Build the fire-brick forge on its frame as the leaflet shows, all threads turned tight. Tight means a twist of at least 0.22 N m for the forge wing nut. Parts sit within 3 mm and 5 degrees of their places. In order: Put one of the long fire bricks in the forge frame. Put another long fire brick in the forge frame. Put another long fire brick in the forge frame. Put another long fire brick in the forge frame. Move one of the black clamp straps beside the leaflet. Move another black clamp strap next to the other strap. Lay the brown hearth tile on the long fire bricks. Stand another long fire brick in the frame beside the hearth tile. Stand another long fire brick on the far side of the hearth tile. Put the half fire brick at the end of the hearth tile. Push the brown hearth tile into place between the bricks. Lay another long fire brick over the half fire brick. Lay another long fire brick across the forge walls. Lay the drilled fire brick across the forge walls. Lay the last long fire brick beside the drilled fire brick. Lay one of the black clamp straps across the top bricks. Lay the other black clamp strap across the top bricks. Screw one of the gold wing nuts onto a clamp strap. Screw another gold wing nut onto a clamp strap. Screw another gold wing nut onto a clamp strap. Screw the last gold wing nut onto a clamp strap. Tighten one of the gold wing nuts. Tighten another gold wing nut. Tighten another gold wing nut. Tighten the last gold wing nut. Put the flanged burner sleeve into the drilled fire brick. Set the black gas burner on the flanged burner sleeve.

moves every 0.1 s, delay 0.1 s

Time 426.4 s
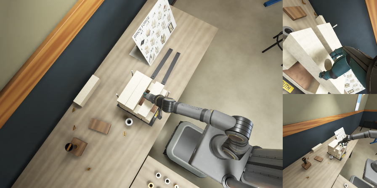C574 R519755317512598519414500552052t513506605i518570605m504571605e603678266

Rt500499500i500502500m499502500
Rt500499500i500502500m500502500
Rt500497500i500505500m500505500
Rt500491500i500510500m500510500
Rt500490500i500512500m500512500
Ri500508500
hold
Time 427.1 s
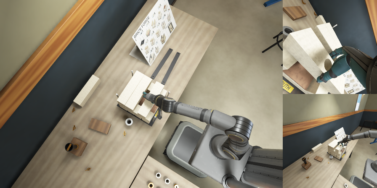C574 R519755317512598519414500552077t513494605i518584605m503583605e603678266

Rm500501500
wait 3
R501499500500500505500
R502497500500500511500
R503496501500499517500
R503496501500499520500
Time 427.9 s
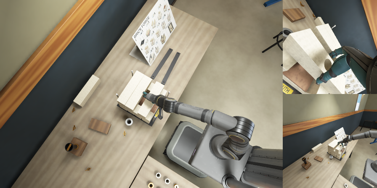C574 R519755317508598519414497552080t513493604i518585605m503586605e604677266

R501497502500498520500
R499499502500498519500
R495499503500498515500
R491499505500499510500
R487499508
